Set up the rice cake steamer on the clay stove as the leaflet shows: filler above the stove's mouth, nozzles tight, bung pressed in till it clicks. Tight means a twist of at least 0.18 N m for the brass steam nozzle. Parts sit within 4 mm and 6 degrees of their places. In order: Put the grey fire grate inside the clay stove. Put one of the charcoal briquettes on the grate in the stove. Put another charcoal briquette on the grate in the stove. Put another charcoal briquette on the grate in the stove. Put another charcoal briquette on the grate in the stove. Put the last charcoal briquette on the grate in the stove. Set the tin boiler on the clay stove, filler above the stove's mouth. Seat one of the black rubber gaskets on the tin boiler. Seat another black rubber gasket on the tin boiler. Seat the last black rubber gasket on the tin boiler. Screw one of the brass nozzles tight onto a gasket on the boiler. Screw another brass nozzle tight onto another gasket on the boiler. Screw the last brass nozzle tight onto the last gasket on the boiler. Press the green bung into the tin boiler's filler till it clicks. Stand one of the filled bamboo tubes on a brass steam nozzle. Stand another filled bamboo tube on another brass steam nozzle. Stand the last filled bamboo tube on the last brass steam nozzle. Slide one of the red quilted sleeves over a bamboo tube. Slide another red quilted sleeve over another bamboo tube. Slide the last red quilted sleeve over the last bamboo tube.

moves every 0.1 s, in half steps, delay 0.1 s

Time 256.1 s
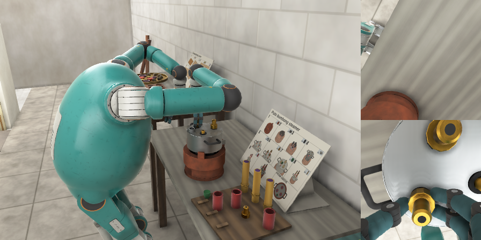C522 R514637579500600499510499400022t500479645i512519646m488518646e539586509 L494647623500600501567500575126t500595632i512407634m488407634e445569675

R500508500500588500500
R500510500500590500500
R501508498500590500500
R501508498498592499500
R501508498498592499500
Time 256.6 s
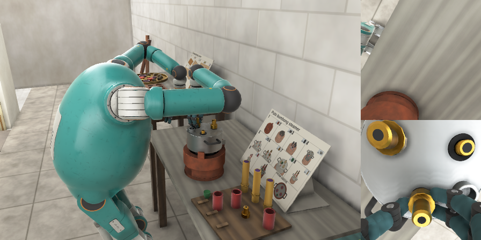C522 R514637579500600500439500421022t500479645i512518646m488518646e539587508 L494647623500600501567500575126t500595632i512407634m488407634e445569675

R500508500500592500500
R500508500500592500500
R500506500499592502500
R501506498499590502500
R501508498498590499500
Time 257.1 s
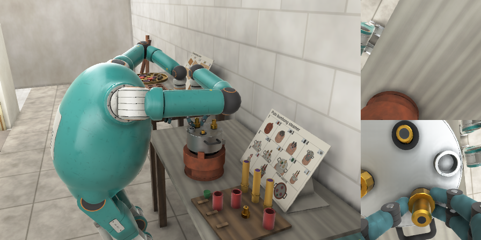C522 R514637579500600500400500493022t500479645i512518646m488518646e539589509 L494647623500600501567500575126t500595632i512407634m488407634e445569675

R500508500498592499500
R500506500498592499500
R499508497500592500500
R498508499500592500500
R500508500500592500500
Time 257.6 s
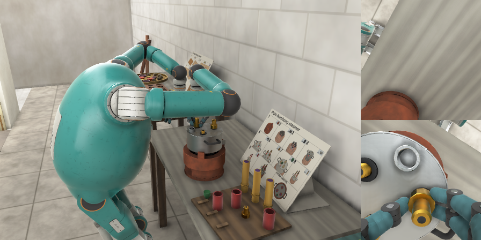C522 R514637579500600500428500570022t500479645i512518646m488518646e538590509 L494647623500600501567500575126t500595632i512407634m488407634e445569675

R500508500498592499500
R500508500498592499500
R500506500500592500500
R500508500500590500500
R500508500498592499500
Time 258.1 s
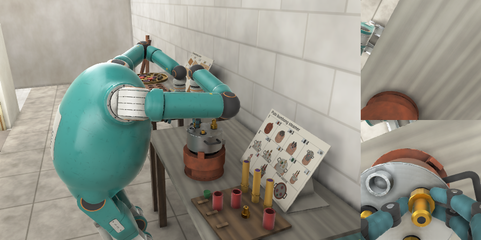C522 R514637579500600500505500600022t500479645i512518646m488518646e538593509 L494647623500600501567499575126t500595632i512407634m488407634e445569675

R500508500498592499500
R500508500500592500500
R500508500500592500500
R500508500500592500500
R500508500498592499500
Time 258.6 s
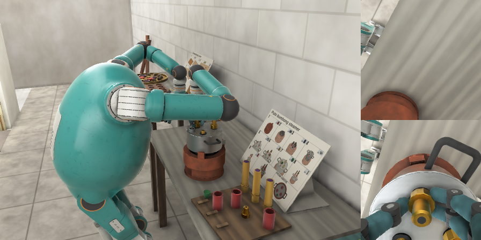C522 R514637579500600500577500563022t500479645i512518646m488518646e538595509 L494647623500600501567499575126t500595632i512407634m488407634e445569675

R500508500498592499500
R502508501500592500500
R502508501500592500500
R502508501500592500500
R502510501499592502500
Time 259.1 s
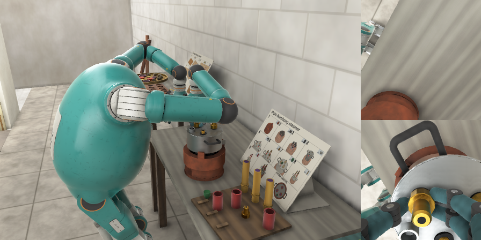C522 R514637579500600499599500484022t500479645i512518646m488518646e537598510 L494647623500600501567499575126t500595632i512407634m488407634e445569675

R503508499499592502500
R503508499498574499500
R503508499498540499500
hold
hold
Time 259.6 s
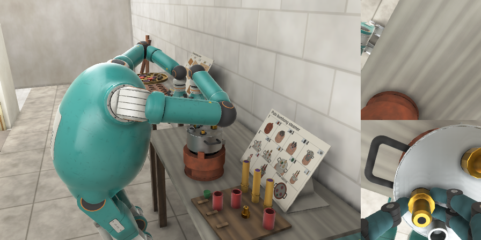C522 R514638579500600499567500426022t500479645i512518646m488518646e536602511 L494647623500600501567499575126t500595632i512407634m488407634e445569675

R501506498t500517494i500488496m500487496e502492496
Rt500507498i500495499m500495499e504484495
R500504500t500499500i500501500m500501500
R500502500500492500500t500498500i500502500m500502500e507476494
R500500500500450500500t500497500i500503500m500503500e515436489
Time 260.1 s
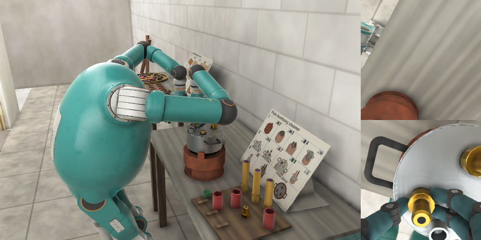C522 R514637579500600499567500425024t500478645i512519646m488519646e536599510 L494647623500600501567500575126t500595632i512407634m488407634e445569675

R501496498502406501500t500496500i500503500m500504500e514432488
R501496498502386501500i500503500
R498498499502384501500m500504500
R500500500502382501500i500502500
R501500498500382500500i500502500
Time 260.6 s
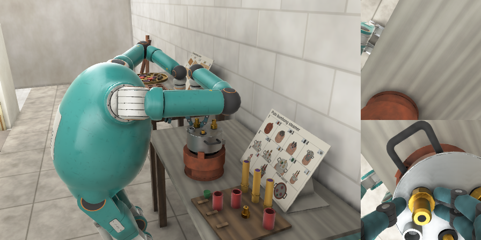C522 R514637579500600500600500495033t500474645i512524646m488524647e538589509 L494647623500600501567499575126t500595632i512407634m488407634e445569675

R501500498500384500500
R501500498499384502500m500501500
R501500498499382502500e501492498
R502502501500382500500t500499500
R502502501502382501500
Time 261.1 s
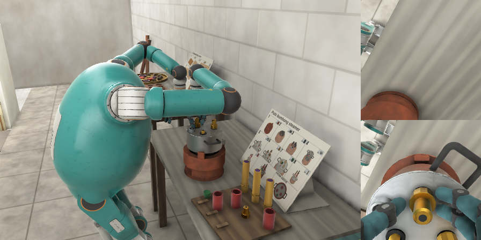C522 R514637578499600499551501586035t500474645i512525646m488526647e539588508 L494647623500600501567499575126t500595632i512407634m488407634e445569675

R500500500502382501500
R500500500502382501500
R501500503500382500500
R502500501500382500500
R500500500500382500500t500504500i500496500m500496500e502490501
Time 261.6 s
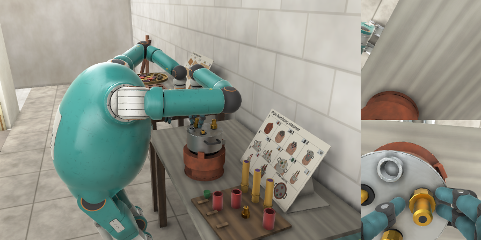C522 R515637579499600500447500585036t500473645i512525646m488526647e539587508 L494647623500600501567499575126t500595632i512407634m488407634e445569675

R500500500500382500500m500495500
R500500500500390500500t500505500i500496500m500495500
R500500500500430500500t500504500i500496500m500495500
Rt500504500i500496500m500495500
Rt500499500i500496500m500500499
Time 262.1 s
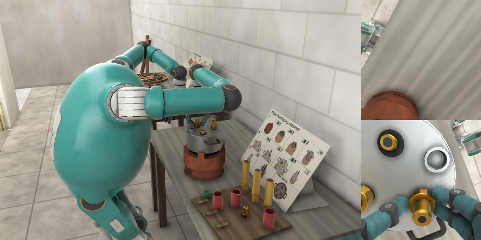C522 R515637579500600499400500506027t500477645i512521646m488521647e539586508 L494647623500600501567499575126t500595632i512407634m488407634e445569675

Rt500504499i500498500m500496499
Rt500512496i500492498m500490497
Rt500520492i500487495m500484495
R500502500500506500500t500524489i500483493m500481493
R500506500500536500500t500526488i500482492m500479492
R500508500500568500500t500523490i500484494m500481493
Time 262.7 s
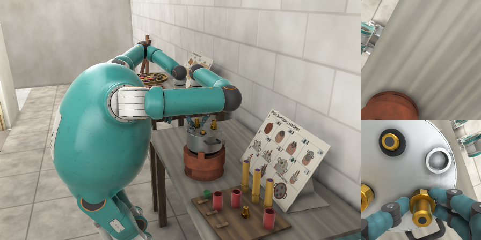C522 R515637579500600499400500510022t500480645i512518646m488520646e539586508 L494647623500600501567499575126t500595632i512407634m488407634e445569675

R500512500500586500500t500519492i500487495m500484494
R498512499500590500500t500521491i500486495m500482493
R498510499500590500500t500524489i500484493m500480492
R500510500500590500500t500525488i500483493m500479492
R500510500498588499500
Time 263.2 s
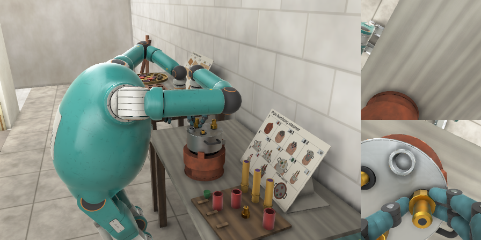C522 R514638579500600500437499577022t500480644i512518645m488519646e539588508 L494647623500600501567500575126t500595632i512407634m488407634e445569675

R500510500498588499500
R500510500500590500500
R500510500500592500500
R500510500497590501500
R500510500497590501500
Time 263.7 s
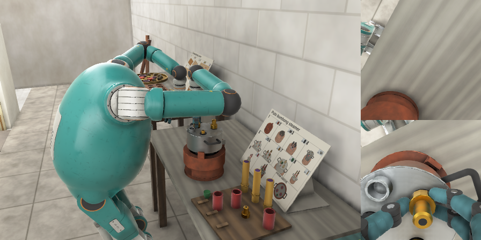C522 R514638579500600501513499599022t500480644i512518645m488520646e539590508 L494647623500600501567500575126t500595632i512407634m488407634e445569675

R500510500498590499500
R500510500498590499500
R500510500499586502500
R501510498499566502500
R501510498500544500500
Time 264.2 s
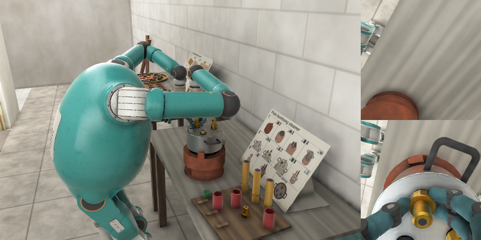C522 R514638579500600500580500560022t500480644i512518645m488520646e538592509 L494647623500600501567500575126t500595632i512407634m488407634e445569675

R501512498498532499500
R501512498497530501500
R501510498499532502500
R501510498499532502500
R501510498498530499500
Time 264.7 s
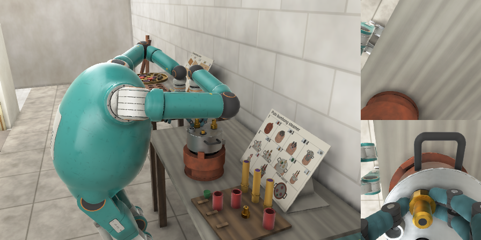C522 R514638579500600500594500533022t500480644i512518645m488520646e538593509 L494647623500600501567499575126t500595632i512407634m488407634e445569675

R501510498498530499500
R501510498500532500500
R501510498499532502500
R501510498499532502500
R501510498500530500500
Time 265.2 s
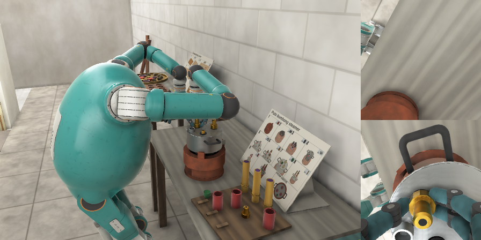C522 R514638579501600500600500506021t500480644i512518645m488520646e538593510 L494647623500600501567500575126t500595632i512407634m488407634e445569675

R501510498500524500500
R501510498497516501500
R501510498497512501500
R501512498499512502500
R499512497500512500500
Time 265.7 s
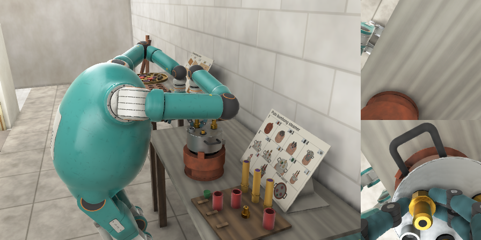C522 R514638580501600500599499490021t500480644i512517645m488520646e538594510 L494647623500600501567499575126t500595632i512407634m488407634e445569675

R501510498500512500500
R501510498499512502500
R501512498499512502500
R501512498499512502500
R499512497497512501500i500485495m500478492
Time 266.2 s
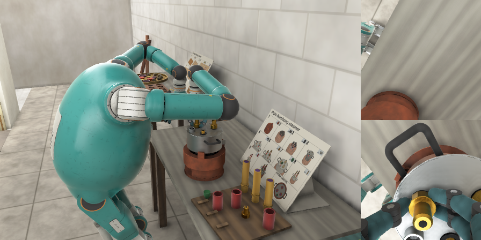C522 R514638580501600500598499481021t500480644i512517644m488520646e538594510 L494647623500600501567499575126t500595632i512407634m488407634e445569675

R499510497497512501500
R500500500500500500500
hold
hold
hold
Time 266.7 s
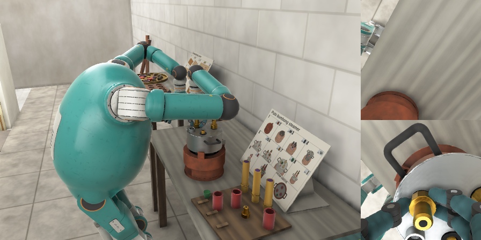C522 R514638580501600500598499479021t500480644i512517645m488520646e537594510 L494647623500600501567499575126t500595632i512407634m488407634e445569675

hold
Rt500521491i500487496m500480493
Rt500509497i500494499m500492498
Rt500499500i500501500m500501500
Rt500498500i500502500m500502500
Rt500497500i500503500m500503500
Rt500497500i500503500m500503500
hold
Ri500503500m500502500
Rt500498500i500503501
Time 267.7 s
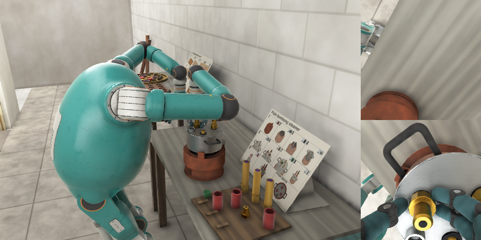C522 R514638580501600500598499478031t500475645i512522645m488525647e537595510 L494647623500600501567499575126t500595632i512407634m488407634e445569675

R500484500i500503501m500501500e503478499
R500462500t500499501e507452499
R503438499500498500500e508420497
R505426493500496500500e507410490
R515428470500492500500e507416464
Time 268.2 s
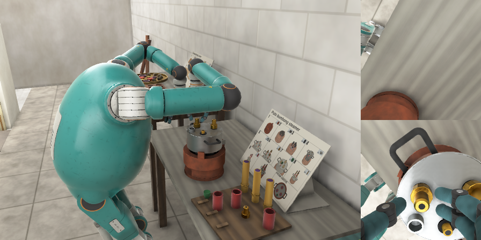C522 R514628580501600500598499479034t500474646i512524646m488526647e539585510 L494647623500600501567500575126t500595632i512407634m488407634e445569675

R523448440499486502500e511450437
R534482421499484502500e516488418
R537518414500482500500e514516406
R537540414500482500500
R536546415500482500500
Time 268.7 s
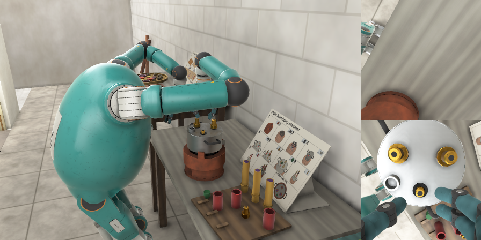C522 R522622562501600501600499492034t500474646i512525646m488526647e542575492 L494647623500600501567500575126t500595632i512407634m488407634e445569675

R536550415499482502500
R535548417497482501500
R535548417498482499500
R535550417500480500500
R536550415500480500500
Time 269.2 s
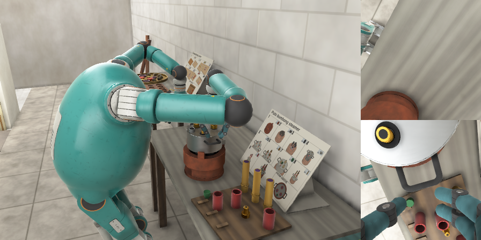C522 R532636539500600500600500509034t500474646i512525646m488526647e540582467 L494647623500600501567500575126t500595632i512407634m488407634e445569675

R534548415500482500500
R533548416500482500500
R535548417498482499500
R535548417497482501500
R536550415499482502500
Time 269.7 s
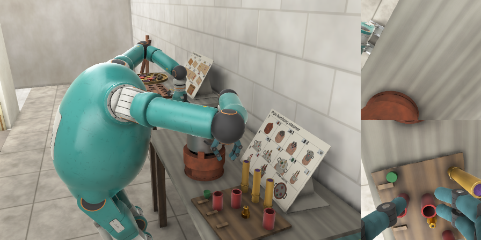C522 R541649516500600500596500527034t500474646i512525646m488526647e530585444 L494647623500600501567500575126t500595632i512407634m488407634e445569675

R536550415500482500500
R535548417500480500500
R534550419500480500500
R533554423500482500500
R526558435500484500500
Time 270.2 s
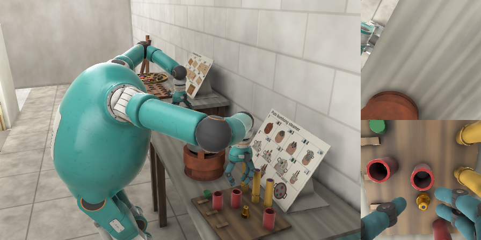C522 R551663494499600501590501543034t500474646i512525646m488526647e519584430 L494647623500600501567500575126t500595632i512407634m488407634e445569675

R519562450500484500500
R513554469498488499500
R506544485498492499500
R502528494
R501510498501498498500
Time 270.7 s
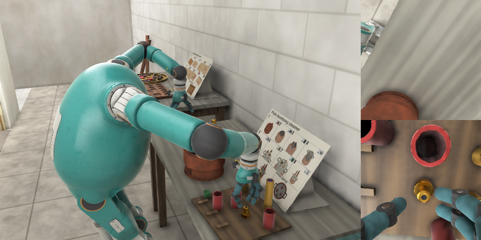C522 R555677484499600500585501553034t500474646i512525646m488526647e516588427 L494647623500600501567500575126t500595632i512407634m488407634e445569675

R500500500
R500500500500500500500
R499500502
R499500502
R502510501
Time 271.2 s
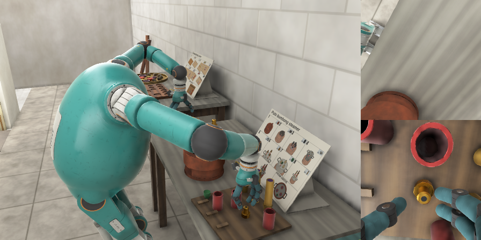C522 R555677484499600500585501553034t500474646i512525646m488526647e516589427 L494647623500600501567500575126t500595632i512407634m488407634e445569675

R506526502
R504536502
R502540501
R500534500
R500526500
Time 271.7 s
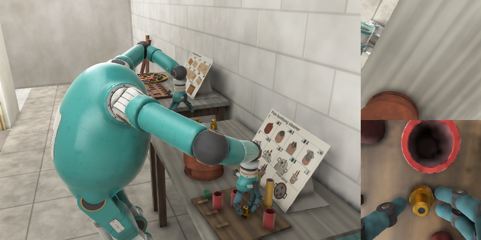C522 R556685484499600500585501553034t500474646i512525646m488526647e517593429 L494647623500600501567500575126t500595632i512407634m488407634e445569675

R500516500
hold
hold
Rt500503500i500498500m500497500
Rt500505500i500496500m500495500
Rt500505500m500495500
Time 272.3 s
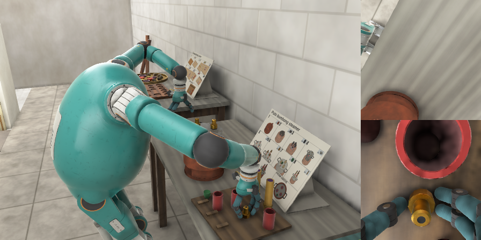C522 R556688484499600500585501553032t500475646i512524646m488524647e518595429 L494647623500600501567500575126t500595632i512407634m488407634e445569675

Rt500505500i500496500m500495500
R500500500t500499500i500496501m500499500
Ri500499501
Rt500508497i500496498m500495498
Rt500516495i500492497m500489497
Rt500516494i500491496m500489496
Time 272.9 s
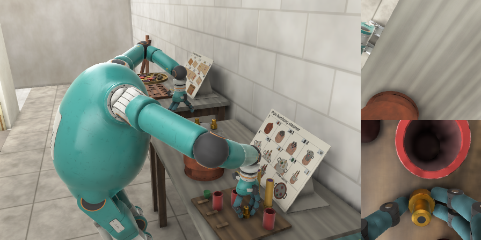C522 R556688484499600500585501553025t500478645i512520647m488521647e518595429 L494647623500600501567500575126t500595632i512407634m488407634e445569675

Rt500514495i500490496m500488496
hold
hold
R500478500500498500500t500514495i500490497m500488496
R500454500500494500500e499466493
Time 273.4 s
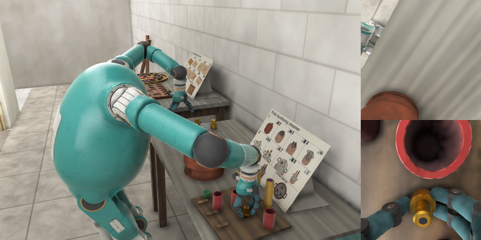C522 R556687484499600500585501553023t500480645i512520646m488521646e518595429 L494647623500600501567500575126t500595632i512407634m488407634e445569675

R500430500500478500500i500489497m500487496
R498416504500460500500t500515494
R495404513500444500500t500517493i500487496m500485495
R488402523499432502500t500519492i500486495m500484494
R484402539500426500500
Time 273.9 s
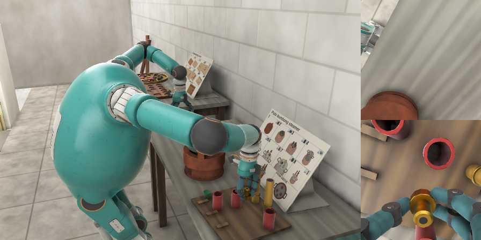C522 R555666486500600500562500578023t500480645i512519646m488521646e516584427 L494647623500600501567499575126t500595632i512407634m488407634e445569675

R478410552500424500500
R470422565499424502500t500518493
R465432577499424502500
R462444584500424500500e541498546
R460454589502426501500e547502559
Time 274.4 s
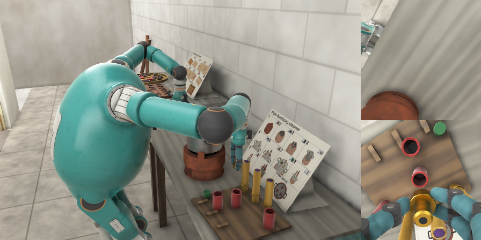C522 R547644503500600500496500600023t500480645i512519646m488520646e520579431 L494647623500600501567500575126t500595632i512407634m488407634e445569675

R458462593501426503500e550508567
R457464595500426500500
R457468595500424500500
R457466595502424501500
R457466595501426503500
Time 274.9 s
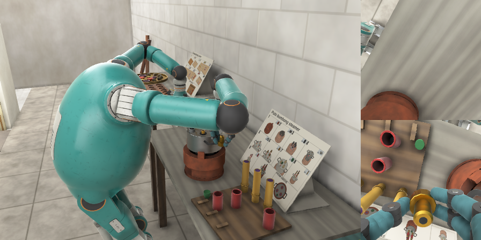C522 R536634528500600500431500573023t500480645i512519646m488520646e533581450 L494647623500600501567500575126t500595632i512407634m488407634e445569675

R457468595502426501500
R460470594502426501500
R460474589500428500500
R464492578500438500500
R472512562502448501500e503504569
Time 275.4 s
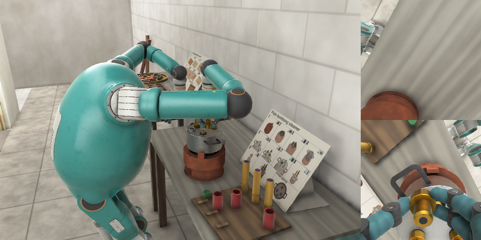C522 R524627553499600500401499513023t500480645i512519646m488520646e541581478 L494647623500600501567499575126t500595632i512407634m488407634e445569675

R481526540502460501500
R492528518502472501500
R498520506502484501500
hold
hold
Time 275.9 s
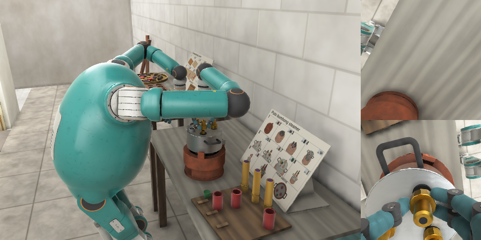C522 R521632560499600501401499485023t500480645i512519646m488520646e542583488 L494647623500600501567500575126t500595632i512407634m488407634e445569675

hold
R500502500
R498506499
R497510501
R497510501
R500506500
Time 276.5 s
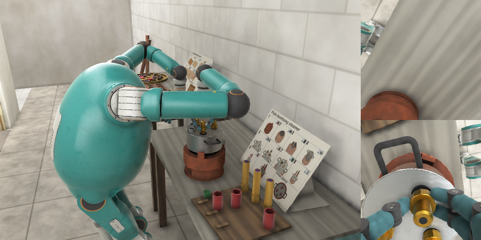C522 R521634560499600501401499485023t500480645i512519646m488520646e542584488 L494647623500600501567500575126t500595632i512407634m488407634e445569675

R500506500
R500508500
R500510500
R500508500
R500508500
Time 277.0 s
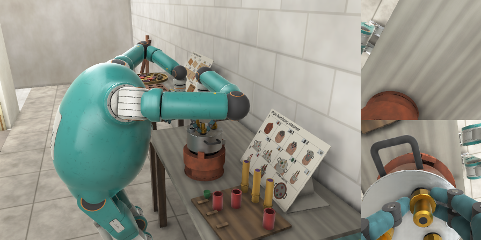C522 R521636560499600501401499485023t500480645i512519646m488520646e542586488 L494647623500600501567500575126t500595632i512407634m488407634e445569675

R500506500
R500506500
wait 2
R500506500500520500500t500520492m500483494
R498506499500556500500m500482494
R498506499497582501500i500486495
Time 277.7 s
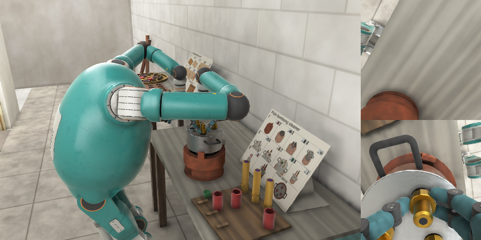C522 R521636560499600501400499491022t500480645i512519646m488520646e542586488 L494647623500600501567500575126t500595632i512407634m488407634e445569675

R498506499497590501500
R498506499499590502500
R498506499500592500500
R498506499498592499500
R498506499497592501500
